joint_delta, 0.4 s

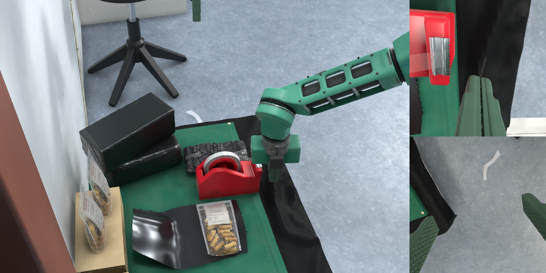R joints 10 -49 36 108 39 -117 30, 253 -279 266, 0 0 -100, 0 -100 0, 104. L joints -12 -52 15 95 20 -72 -64, 93 217 57, -5 1 -100, -99 10 5, 0. Torso joints 39. Base. Camera 320 990 1005, -5 -70 -71, -100 8 -1

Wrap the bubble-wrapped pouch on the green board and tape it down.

R500501500499500500500500 L358482523522536397511500 B500500500
